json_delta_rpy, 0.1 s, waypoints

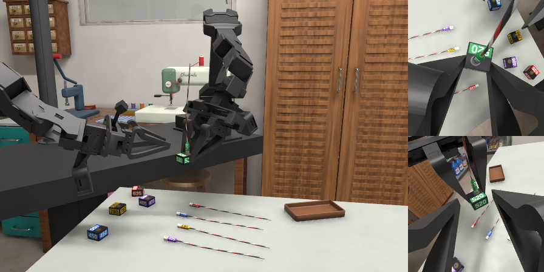R 441 21 952, 33 90 -28, 94 -34 -1, 37. L 454 78 923, -4 -58 -81, -100 1 3, 24. Camera 964 -298 1108, -76 61 -23, 63 78 0

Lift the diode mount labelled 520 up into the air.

{"right": {"position": {"x": 0.0, "y": -0.7, "z": 0.2}, "rotation": {"roll": 0.5, "pitch": -0.4, "yaw": 0.1}}, "left": {"position": {"x": 0.0, "y": -0.1, "z": 0.1}, "rotation": {"roll": 0.0, "pitch": 0.0, "yaw": -0.4}, "grip": 0.22}}
